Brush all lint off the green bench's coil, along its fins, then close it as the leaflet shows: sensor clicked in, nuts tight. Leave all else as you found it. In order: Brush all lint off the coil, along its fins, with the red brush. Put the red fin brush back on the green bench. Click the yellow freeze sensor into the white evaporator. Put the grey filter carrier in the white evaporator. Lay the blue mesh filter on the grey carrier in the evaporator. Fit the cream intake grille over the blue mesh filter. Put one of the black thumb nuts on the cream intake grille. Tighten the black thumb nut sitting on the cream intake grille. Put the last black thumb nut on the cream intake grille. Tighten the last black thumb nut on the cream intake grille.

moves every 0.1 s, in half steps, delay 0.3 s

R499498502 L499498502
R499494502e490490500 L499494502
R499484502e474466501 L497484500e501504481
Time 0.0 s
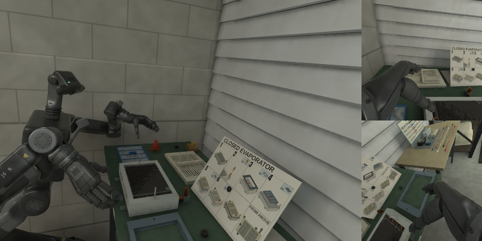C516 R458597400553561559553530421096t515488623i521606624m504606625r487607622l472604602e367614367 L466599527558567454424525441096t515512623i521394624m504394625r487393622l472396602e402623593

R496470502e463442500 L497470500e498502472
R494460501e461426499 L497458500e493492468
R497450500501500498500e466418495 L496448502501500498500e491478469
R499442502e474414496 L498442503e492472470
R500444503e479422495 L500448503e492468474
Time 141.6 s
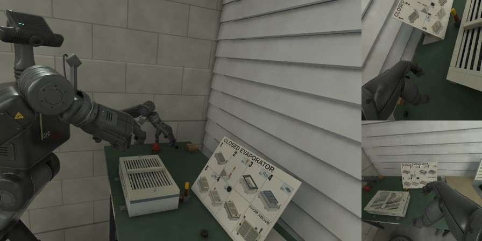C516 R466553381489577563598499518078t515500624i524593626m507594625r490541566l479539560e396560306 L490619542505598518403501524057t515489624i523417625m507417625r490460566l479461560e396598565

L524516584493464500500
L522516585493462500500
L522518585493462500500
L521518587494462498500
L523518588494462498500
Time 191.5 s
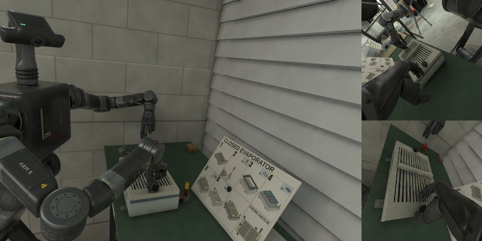C516 R482623442501600500514500599037t514521624i524572625m506572625r490541566l478539559e442590351 L460609541500600500493500600053t515487624i524419625m507419625r490460566l479461559e389579575

R558500502m498492499
R531500535
R485498551i499495500m500499500
R439496540i500499500
R424498502
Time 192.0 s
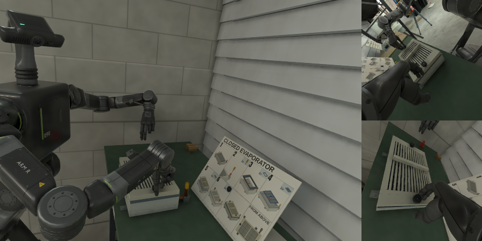C516 R492623439500600500514500599038t515521625i525576626m506573625r490541566l478539559e445589355 L460609542500600500493500600053t515487624i524419625m507419625r490460566l479461559e389579575

R435498463t506505500i500501500m500501500
R479498448t504506500
R525498462t500502500
R542500483e509486504
R531500491
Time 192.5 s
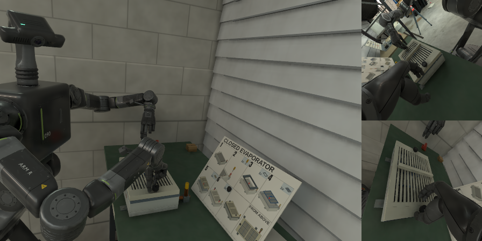C516 R482623442501600500514500599037t515520625i524572626m506572625r490541566l478539559e442591351 L460609541500600500493500600053t515487624i524419625m507419625r490460566l479461559e389579575

Rm499492499
Rm499492499
Rm499491498
Ri499497500m499490498
R506502492i499496499m500489497
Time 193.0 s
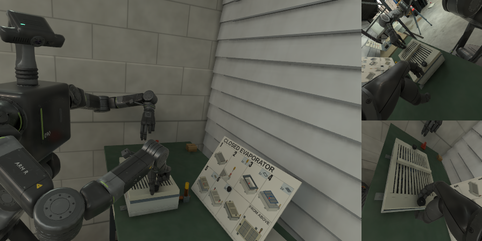C516 R487623439500600500513500599039t515522625i524574626m507577626r490541566l478539559e443589352 L460609542500600500493500600053t515487624i524419625m507419625r490460566l479461559e389579575

R527502487
R545500488m500489497
R538500515i498493499m500491497
R509500549i498490499m500501501
R463498552i500497500m500505502
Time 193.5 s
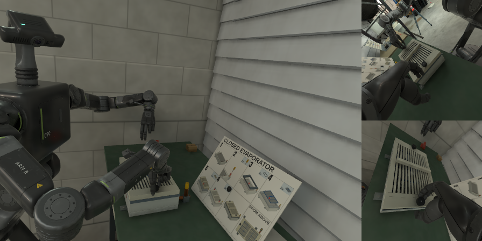C516 R490623439500600501513500599038t515522625i525578626m506570625r490541566l478539559e445589354 L460609541500600500493500600053t515487624i524419625m507419625r490460566l479461559e389579575

R429498527i501501500m500506502
R428498480i501503501
R452498451t508507499
R503498451t503503499
R541498473t501501500
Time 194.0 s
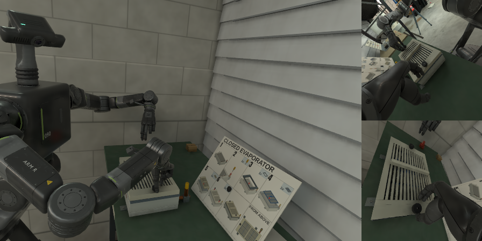C516 R485624446500600500514500599040t511516625i524570625m506571625r490541566l478539559e444590355 L461609541500600500493500600053t515487624i524419625m507419625r490460566l479461559e389578575

R565498485
R567500489
R544500517t499500500i499497499m499493498
R509500546i498494499m500499500
R461498551i499498499
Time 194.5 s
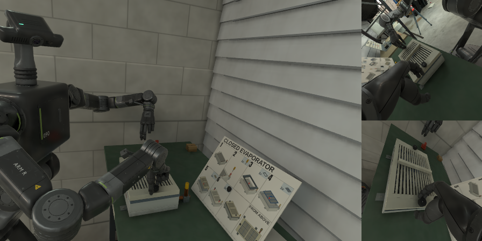C516 R489623439500600500513500599039t516522624i525577626m506574626r490541566l478539559e445589354 L460609542500600500493500600053t515487624i524419625m507419625r490460566l479461559e389579575

R427496526e491506486
R428498480t503501500i500501500
R452498451t508507500
R502500450
R543498472t501501500
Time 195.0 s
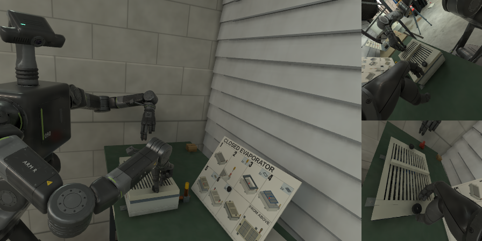C516 R485623446500600500514500599041t511516624i523571625m506572626r490541566l478539559e445590355 L461609541500600500493500600053t515487624i524419625m507419625r490460566l479461559e389578575

R565498485
R569500490m499493498
R544500517i499496500m499493498
R510500547i499493499m500499499
R461498548i500498500m500501500
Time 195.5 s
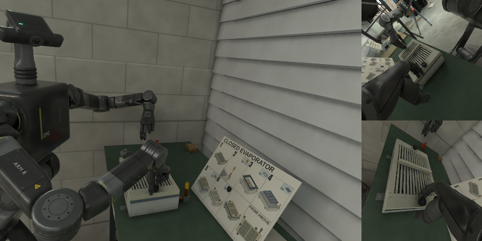C516 R489623439500600500513500599040t516521624i525578626m506575626r490541566l478539559e445589354 L460609542500600500493500600053t515487624i524419625m507419625r490460566l479461559e388579575

R427498526
R428498480
R453498452t506507500
R503498451
R541498473t500501500e505486496
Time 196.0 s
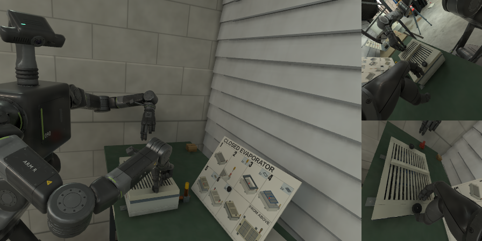C516 R485624446500600500514500599041t512516625i524572625m506572625r490541566l478539559e444590355 L460609541500600500493500600053t515487624i524419625m507419625r490460566l479461559e389578575

R563500484
R567500489m499493499
R544500517m499493499
R510500547i499493499m500498500
R462498549i500498499
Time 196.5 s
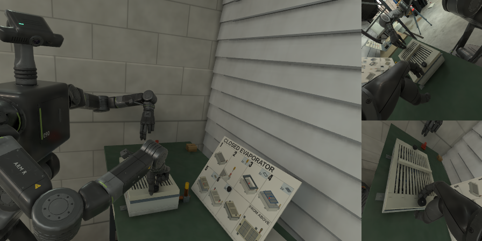C516 R489623439500600500513500599040t515522624i525577626m507575625r490541566l478539559e445588354 L460609542500600500493500600053t515487624i524419625m507419625r490460566l479461559e388578575

R428496525m500501500
R428498480i500501500
R451498452t507507500
R503498451
R543498472t501501500
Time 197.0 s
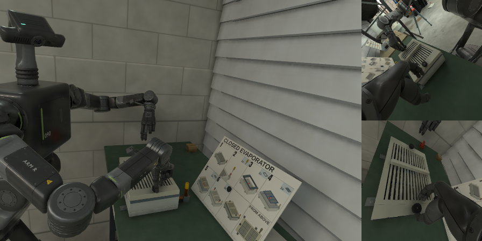C516 R485624446500600500514500599040t511517625i524571625m506572625r490541566l478539559e444590355 L461609541500600500493500600053t515487624i524419625m507419625r490460566l479461559e389578575

R565498485
R569500490
R546500516m499493499
R513500547i498494500m500498500
R468498548e509500521
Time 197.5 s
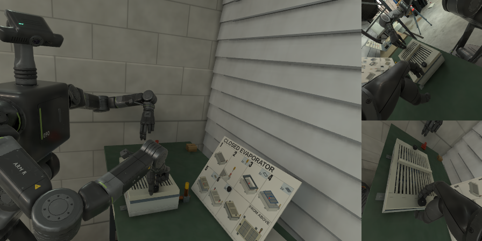C516 R489623439500600500513500599039t516522625i526577626m507575626r490541566l478539559e445589354 L460609542500600500493500600053t515487624i524419625m507419625r490460566l479461559e388579575

R440498526t499499500m500501500
R457498491t502501500i500501500
R487500473t508505500i500501500
R507500473t507506500
Rt502502500
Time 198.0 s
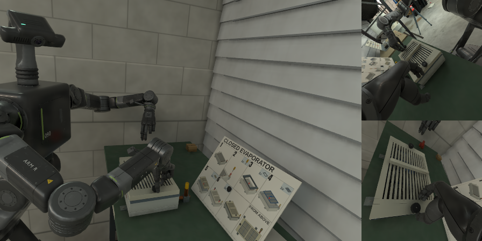C516 R489624446501600500514500599040t508517624i523572626m506572625r490541566l478539559e446588357 L461609541500600500493500600053t515487624i524419625m507419625r490460566l479461559e389579575

hold
Rt499499500
hold
hold
hold
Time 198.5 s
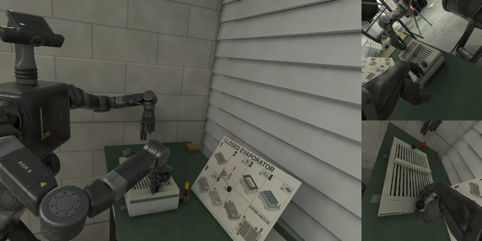C516 R488624442500600500514500599036t516522625i523573626m506572625r490541566l478539559e445589355 L460609541500600500493500600053t515487624i524419625m507419625r490460566l479461559e389579575

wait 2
Rt499505500i500494500m500495500
hold
Rt500505500i500494500m500495500
Rt500505500i500494500m500495500
Rt500505500i500494500m500495500
Rt500505500i500496500m500495500
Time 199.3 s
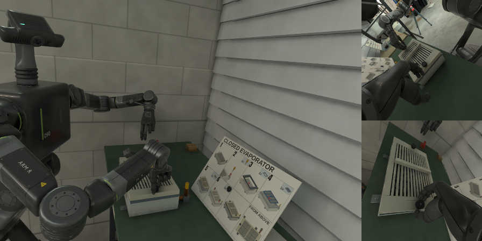C516 R488624442500600500514500599028t515525625i523567626m506568625r490541566l478539559e445589355 L460609541500600500493500600053t515487624i524419625m507419625r490460566l479461559e389579575

R498500496t501507498i499495498m500497498
Rt502521493i498489496m500491496r500500497l501500498
Rt504533486i497483493m499485493
Rt504535484i497481492m499483492r500500497l501500497
Ri497480492m499482492r500500497
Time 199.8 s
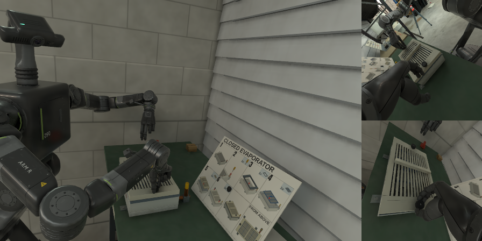C516 R488624442500600500514500599020t515529624i524564626m506565625r490541565l478539559e445589354 L460609541500600500493500600053t515487624i524419625m507419625r490460566l479461559e389579575

Rl501500498
Rr500500497l500500498
Rl500500498
R498498499500512500500r500501497l500500498
R498498499500530500500
R500498497500546500500r500501497l500501498
R500498497501554498500
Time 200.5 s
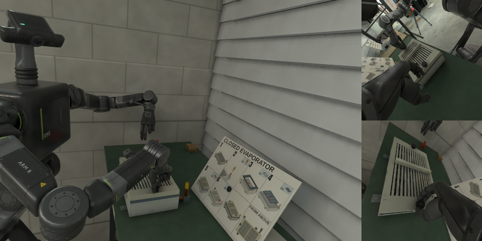C516 R488624442500600500514500599018t515530624i523563625m505564625r490540560l479540554e444589354 L460609541500600500493500600053t515487624i524419625m507419625r490460566l479461559e389579575

R500498497501554498500
R501498496500548500500t507534485i497481493r500501499l500501499
R501498496500540500500
R501498496500538500500
R501498496500538500500
